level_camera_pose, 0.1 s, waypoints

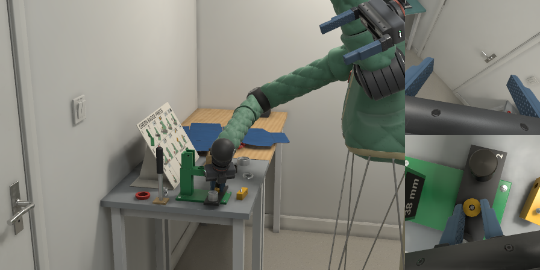R 48 799 2007, -10 89 45, 97 -1 24, 24. L 273 139 1142, -91 40 -4, -22 -41 89, 110. Base. Camera 842, 0 28 96, 100 1 0
R512700752490589545597499524024 L568535536409540496478459589110 B500500500

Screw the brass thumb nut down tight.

R512700752497589546600499508000 L568534536409540496478459589110
